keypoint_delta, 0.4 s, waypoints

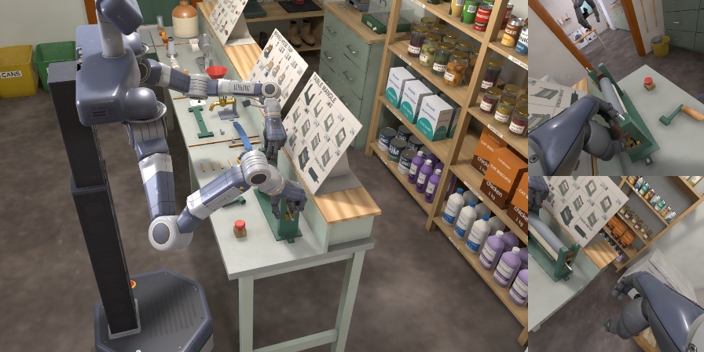R 84 921 1037, 0 100 0, 85 0 53, 40, tips 15 20 124, 23 74 125, 6 75 125, -10 40 66, -21 39 59. L 39 1053 1513, -13 99 -6, -29 2 96, 25, tips 15 -26 124, 24 -66 125, 6 -66 125, -10 -43 56, -22 -42 51. Base. Camera 1243, 1 61 79, 100 -2 0

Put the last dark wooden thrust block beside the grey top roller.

R500500500t500500500i500501500r500500500l499500500 L500501500497500508502500493t500505500i500495500m500495500r500501500l500500500 B500500500
